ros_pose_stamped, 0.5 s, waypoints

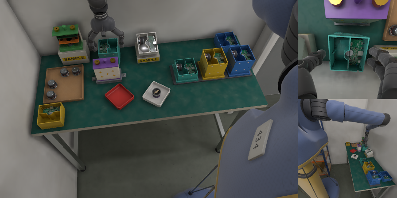R 727 -634 116, 0 -1 -100, 94 35 0, 112, tips 0 -69 176, 15 66 178, -15 66 178. Base. Camera 286 126 980, 15 -50 -85, -96 -27 -1
pose: {position: {x: 0.7269, y: -0.6338, z: 0.1156}, orientation: {x: 0.570, y: 0.821, z: -0.002, w: 0.002}}
gripper: {position: 0.1121}
thumb: {thumb_x: 0.0000, thumb_y: -0.0685, thumb_z: 0.1764}
index: {index_x: 0.0152, index_y: 0.0660, index_z: 0.1780}
middle: {middle_x: -0.0152, middle_y: 0.0662, middle_z: 0.1779}
base: {forward: 0.0000, left: 0.0000, turn_left: 0.000}

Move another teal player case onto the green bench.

pose: {position: {x: 0.7266, y: -0.6334, z: 0.0995}, orientation: {x: 0.571, y: 0.821, z: 0.000, w: 0.005}}
gripper: {position: 0.1130}
thumb: {thumb_x: 0.0000, thumb_y: -0.0686, thumb_z: 0.1763}
index: {index_x: 0.0152, index_y: 0.0664, index_z: 0.1780}
middle: {middle_x: -0.0152, middle_y: 0.0666, middle_z: 0.1779}
